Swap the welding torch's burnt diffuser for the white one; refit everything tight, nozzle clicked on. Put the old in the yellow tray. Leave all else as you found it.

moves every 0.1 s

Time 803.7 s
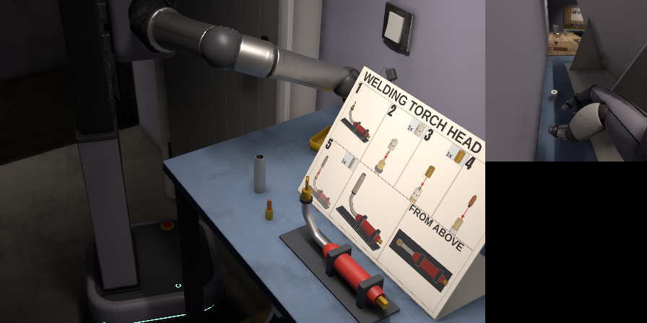C536 R590709548571570503500505400017t513519605i513560606m505537563r492534556e489652561

R508501489501505497500
R513502483501508496500
R515503481500509495500
R515503480500509495500
R515503480500507496500
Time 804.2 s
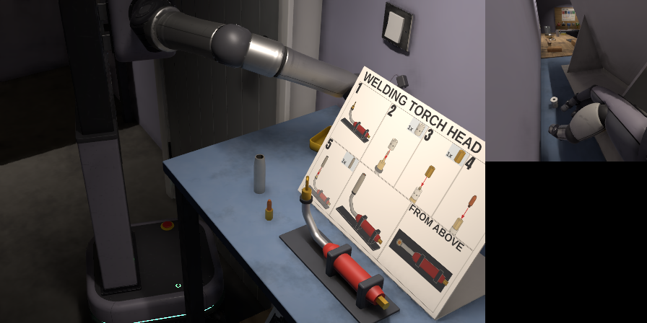C536 R595710542574567497491506401017t513519605i513560606m505537563r492534556e494653565

R513503481500505497500
R512503482
R511503482
R511503482
R511503482
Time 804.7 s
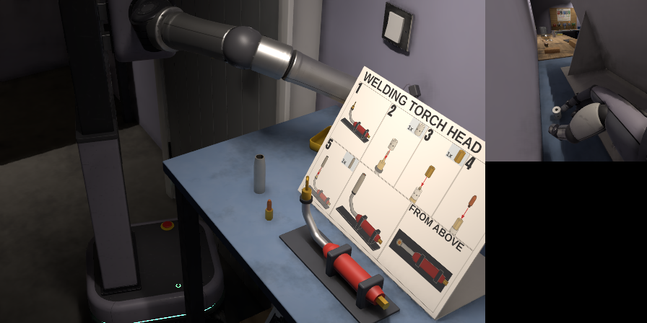C536 R600712534576565494487506401017t513519605i513560606m505537563r492534556e500656570

R511503482
R511503482
R509502484
R506501489
hold
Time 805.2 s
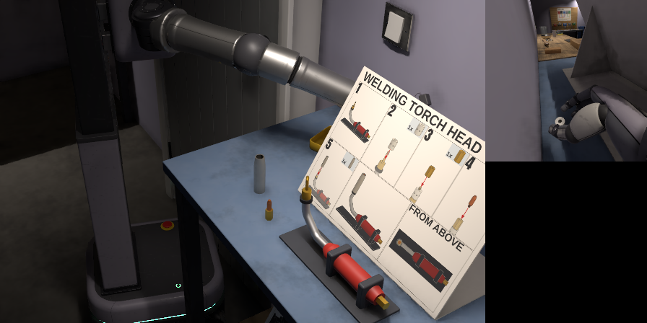C536 R604713527576565494487506401017t513519605i513560606m505537563r492534556e505663575

hold
hold
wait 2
R499500501
R499502500
R499505500
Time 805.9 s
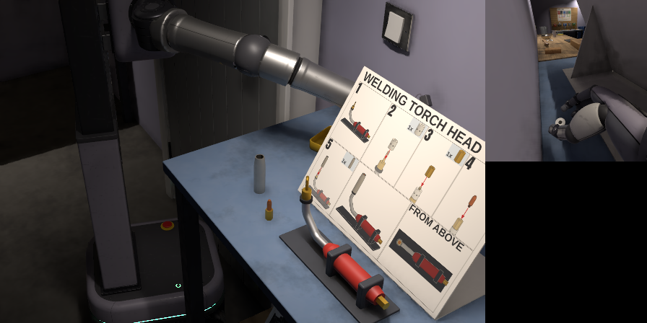C536 R605713527576565494487506401017t513519605i513560606m505537563r492534556e505664576

R499506500
R499507501
R498507501
R498507501
R498506501
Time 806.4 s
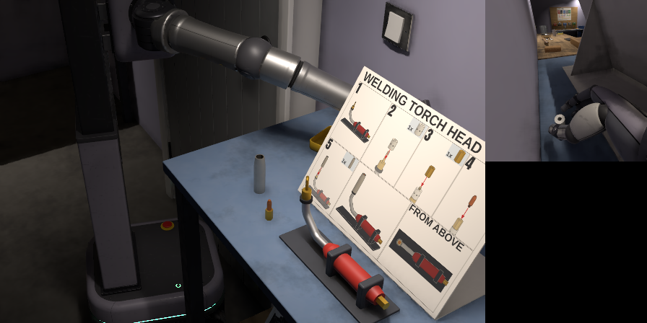C536 R604717527576565494487506401017t513519605i513560606m505537563r492534556e506666577

R499506501
R499506501
hold
hold
hold
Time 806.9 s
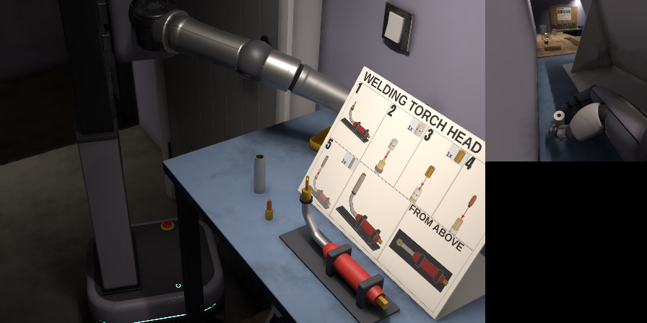C536 R605719527576565494487506401017t513519605i513560606m505537563r492534556e506668578

hold
Rt500504500i500495500
Rt500506500i500493500
Ri500493500
Rt499505500i500493500
Rt500505500i501493500
